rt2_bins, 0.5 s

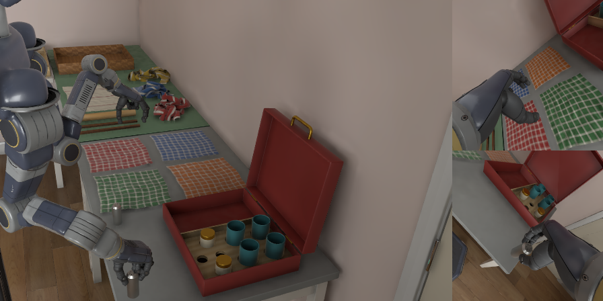R 259 -311 131, 1 0 -100, 95 31 0, 23, tips 15 25 124, 24 63 126, 6 62 126, -10 41 57, -22 41 52. L 406 328 263, 0 0 -100, -100 0 0, 69, tips 14 -5 124, 24 -88 126, 7 -89 125, -10 -40 66, -21 -39 60. Base. Camera 95 -1173 952, 37 80 -47, 92 -39 5

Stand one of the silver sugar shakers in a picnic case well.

0 171 144 160 128 128 121 234 128 128 128 128 128 128 128 128 128 127 129 127 128 129 127 128 128 128 128 128 128 72 128 128 128 128 128 128 128 128 128 128 128 128 128 128 128 128 128 128
